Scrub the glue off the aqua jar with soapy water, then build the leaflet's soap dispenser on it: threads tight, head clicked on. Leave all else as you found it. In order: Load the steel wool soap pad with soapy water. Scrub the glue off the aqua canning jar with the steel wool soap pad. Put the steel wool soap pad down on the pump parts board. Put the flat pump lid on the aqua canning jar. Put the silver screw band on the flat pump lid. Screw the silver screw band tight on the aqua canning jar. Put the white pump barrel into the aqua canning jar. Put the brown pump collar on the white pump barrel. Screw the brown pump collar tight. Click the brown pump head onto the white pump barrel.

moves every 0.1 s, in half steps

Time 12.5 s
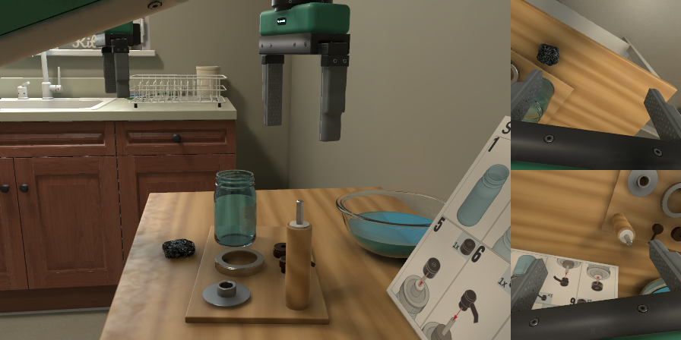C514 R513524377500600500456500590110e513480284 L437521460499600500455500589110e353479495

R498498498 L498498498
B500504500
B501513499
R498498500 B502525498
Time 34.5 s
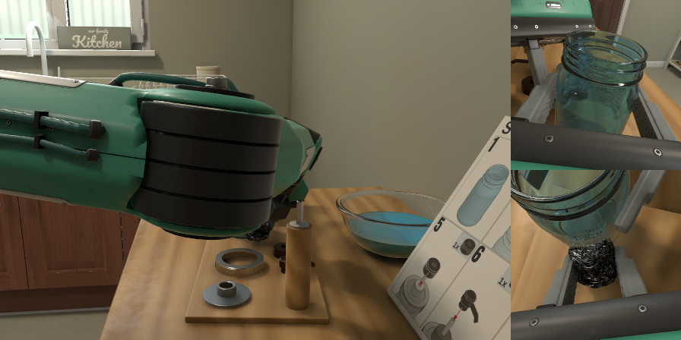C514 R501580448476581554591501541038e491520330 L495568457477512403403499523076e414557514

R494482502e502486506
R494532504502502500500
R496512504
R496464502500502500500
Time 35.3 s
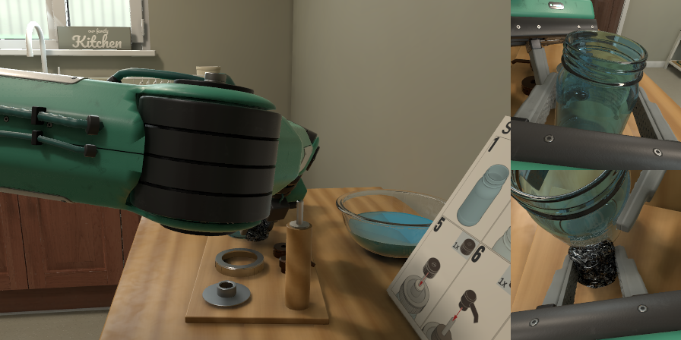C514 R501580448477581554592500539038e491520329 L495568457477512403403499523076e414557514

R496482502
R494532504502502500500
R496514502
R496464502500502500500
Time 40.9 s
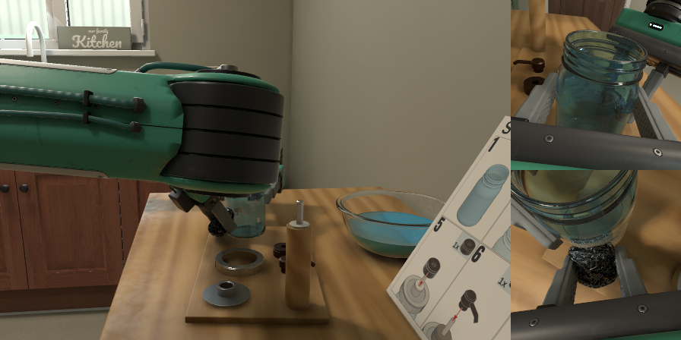C514 R487580453545581536562501421038e493518347 L495568457478512403403500523076e414556514

R502486500
R504532502500502498500
R504508502
R498454496
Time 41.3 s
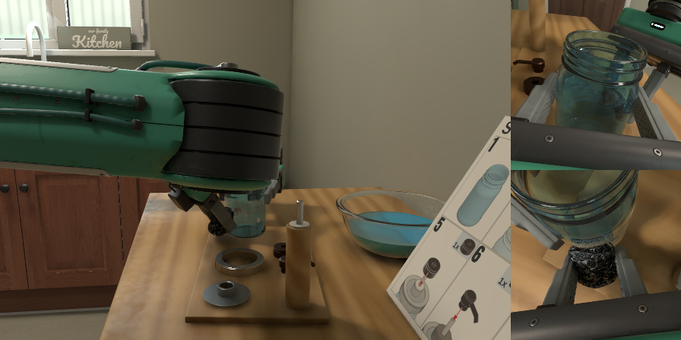C514 R487579453546581535561500421038e493518348 L495568457478512403403500523076e414557514

R476430478502492498500e502458474
R454434455504482496500e500460450
R453438439506472496500e494468418
R469438430506464494500e487470387
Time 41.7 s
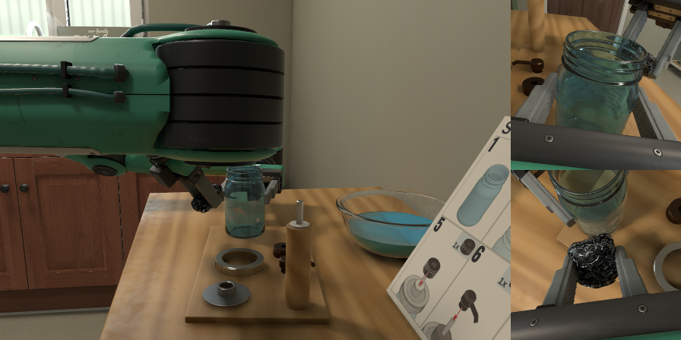C514 R479565445543579543570500429038e493510337 L495568457477512403403500523076e414557513

R494440428508456493500e471474364
R515442433510450493500e456478349
R534448443510448495500e447480360
R545450456512452495500
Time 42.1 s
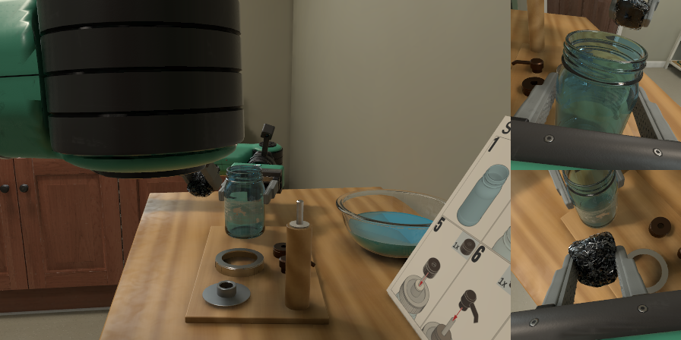C514 R482553431528574561591500458038e484504307 L495568456477512403403500523076e414557514

R542460475510464497500
R529474488506476500500
R514488497504488500500
R504496500502496498500
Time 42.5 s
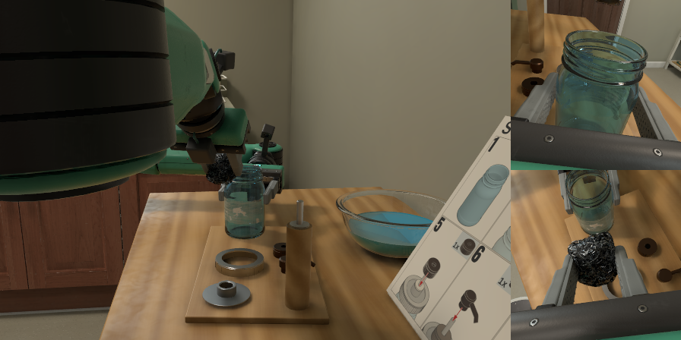C514 R489547427516570570597501477038e478503296 L495568456477511403403500523076e414557513

hold
hold
hold
hold
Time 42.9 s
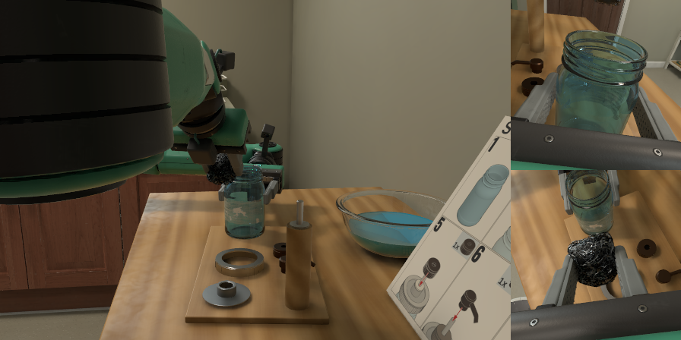C514 R489547427516570570597500477038e478503296 L495568456477512403403500523076e414557513

R510488505
R529480512498502500500
R562486523492510503500e521484542
R593494533486518503500e531478564
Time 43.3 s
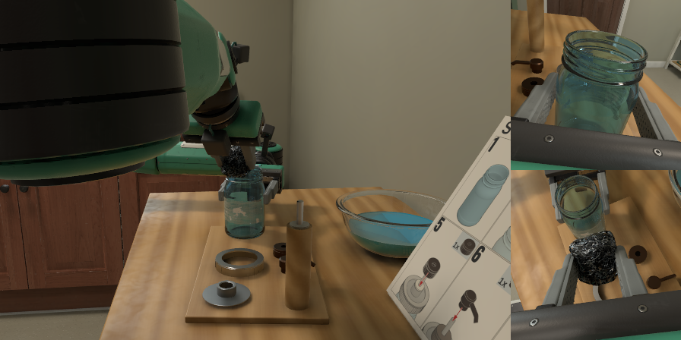C514 R496545429518572567597501474038e481502300 L495568456477512403403500523076e414557513

R611502540480524506500e536478583
R615508539479530508500e535478594
R615512537477532510500e532478600
R617516537477534510500
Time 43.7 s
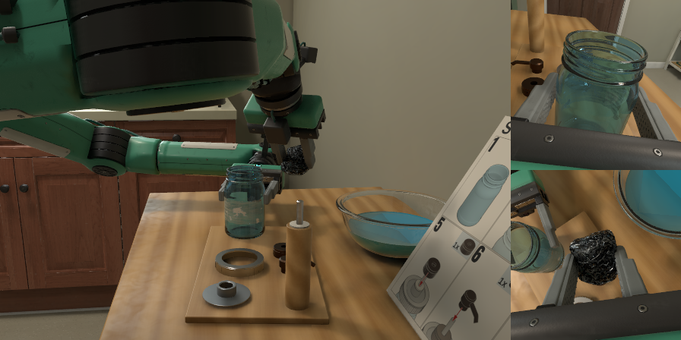C514 R522547437524583551589501455038e488497319 L495568456477511403403500523076e414557513

R615520537477534512500
R613522537477532512500
R609524536479532514500
R603528534481530513500
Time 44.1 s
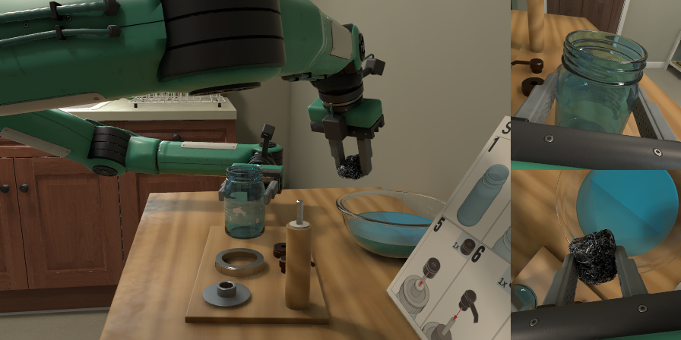C514 R547552445524592530576501435038e492497345 L495568456477511403403500523076e414557513

R595536533487522509500
R583544530492514505500
R560566519496510502500
R525598508
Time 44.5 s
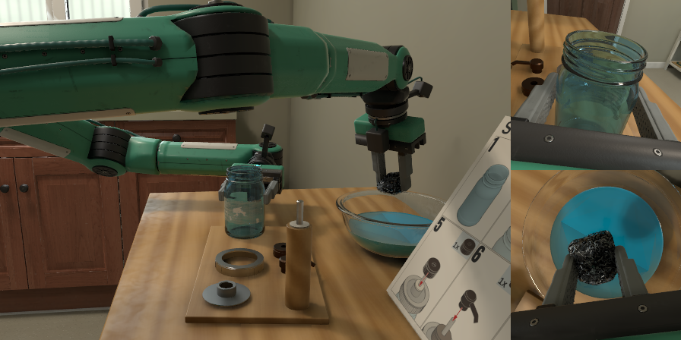C514 R565563452521596521567501426038e491505371 L495568456477511403403500523076e414557513

R504606500
R500586496
R498558498
R496534500
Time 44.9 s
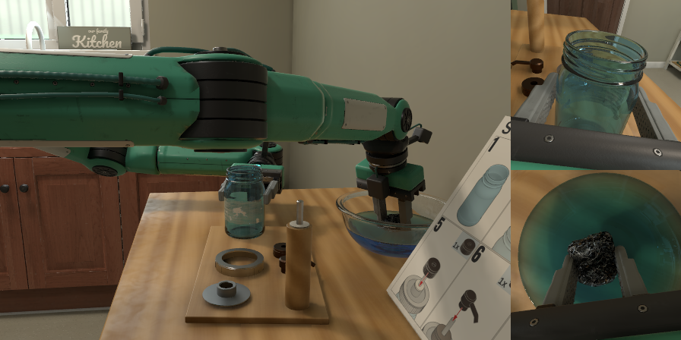C514 R566582452522595520567501426038e490515373 L495568456477511403403500523076e414557514

R496514498
R498504498
hold
hold
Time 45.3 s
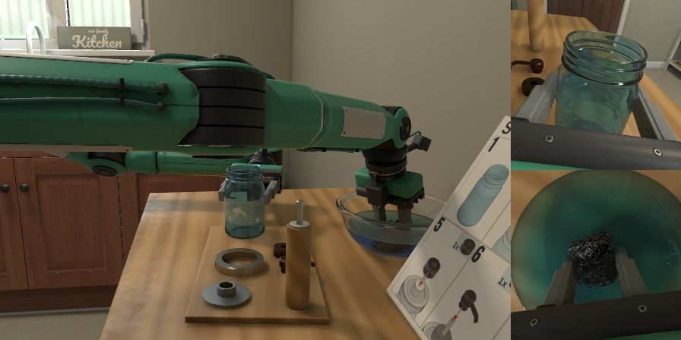C514 R566585452522595520567500426038e490517374 L495568456477511403403500523076e414557514

hold
R483498493493500509500
R473502488485500515500
R469504486483500517500
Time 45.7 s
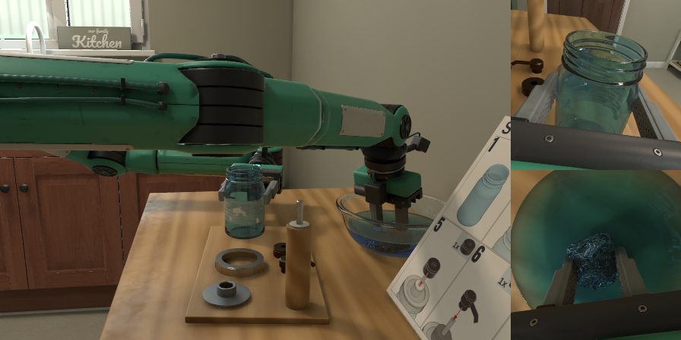C514 R563585451516597515567500426038e489516376 L495568456477511403403500523076e414557514

R471504484483500517500
R479500490489500511500
R490498495
hold
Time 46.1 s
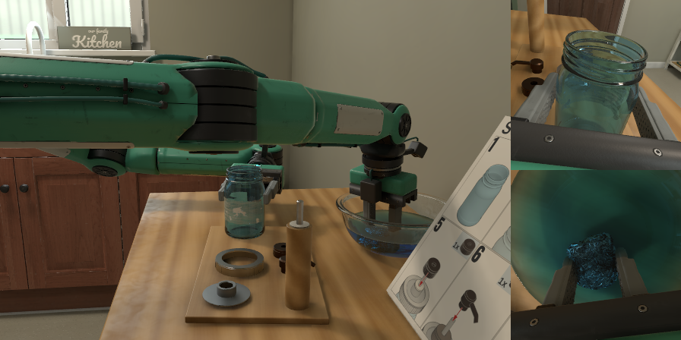C514 R560585449508599507567500426038e488517381 L495568456477511403403500523076e414557513

hold
hold
hold
hold
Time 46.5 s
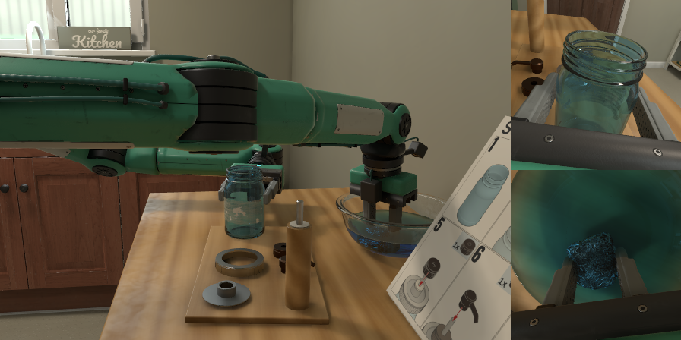C514 R560585449508599507567500426038e488517381 L495568456477511403403500523076e414557514

R496500496
hold
hold
hold
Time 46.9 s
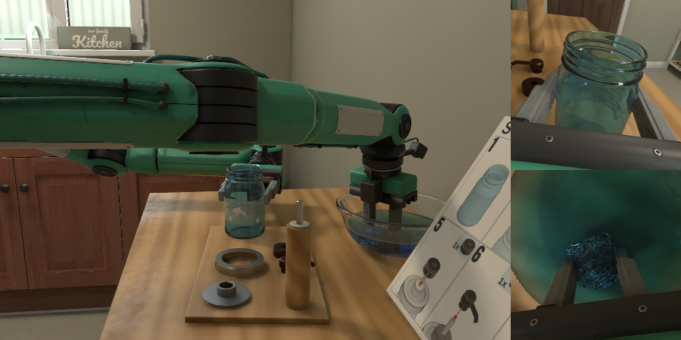C514 R560586449508599507567500426038e488517381 L495568456477511403403500523076e414557514

R496480498
R496460498
R498428498
R496402498
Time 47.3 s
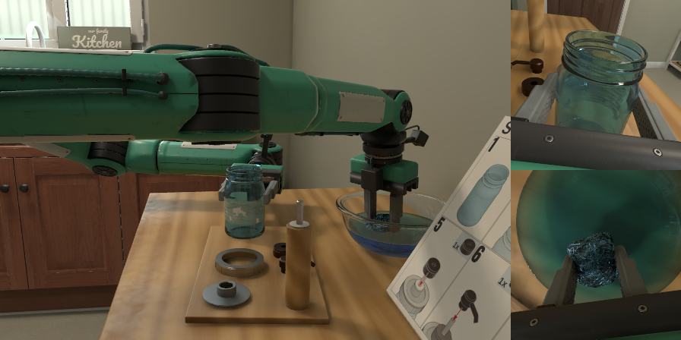C514 R560578449508599507567500426038e489512379 L495568456477511403403500523076e414557514

R494382496500496500500
R488384495502490498500
R471408492508474493500
R451432490513458491500e517460412
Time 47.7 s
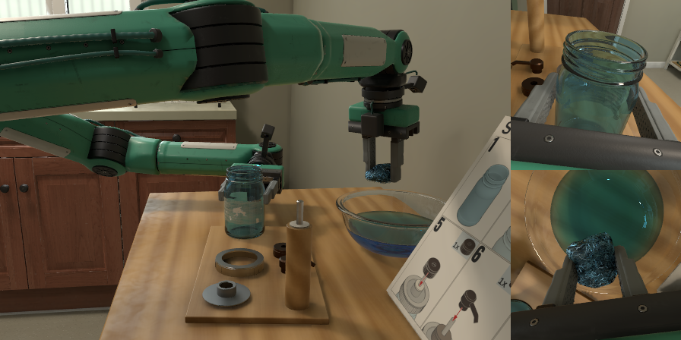C514 R557554448510599511574500433038e490500371 L495568456477511403403500523076e414557513

R435462485519446488500e518478392
R414496482523436488500
R404524481527430492500
R404540481528428496500
